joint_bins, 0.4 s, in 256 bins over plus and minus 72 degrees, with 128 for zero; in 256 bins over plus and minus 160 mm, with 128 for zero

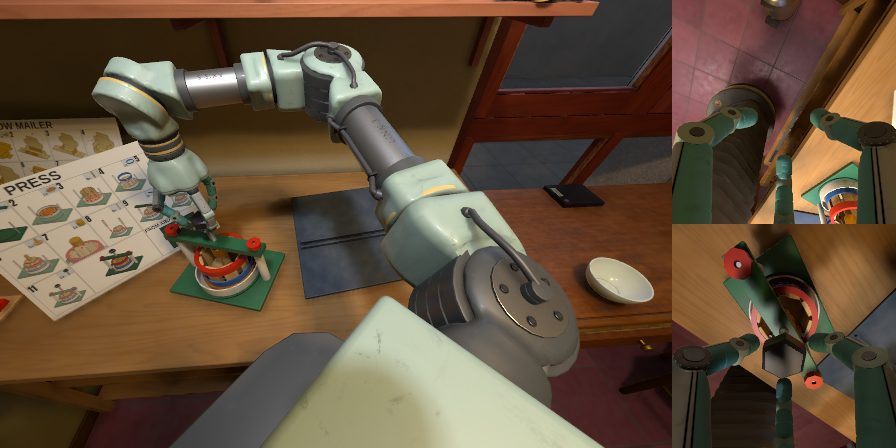R joints 105 31 -99 90 -111 107 -35, 537 -160 218, 0 0 -100, -52 -85 0, 57, tips 0 -36 146, 32 18 147, -32 18 147. L joints 96 54 -82 106 -128 126 19, 472 295 218, 0 0 -100, 98 18 0, 60, tips 0 38 147, 33 -19 147, -33 -19 146. Torso joints 370. Base. Head -49 46. Camera 79 -60 585, 45 -53 -72, -76 -65 0

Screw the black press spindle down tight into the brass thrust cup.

131 127 123 128 133 123 48 101 128 128 128 128 128 128 128 128 128 128 128 128 128 128 128 128 108 128 128 128 128 128 128 128 128 128 128 128 128 128 128 128
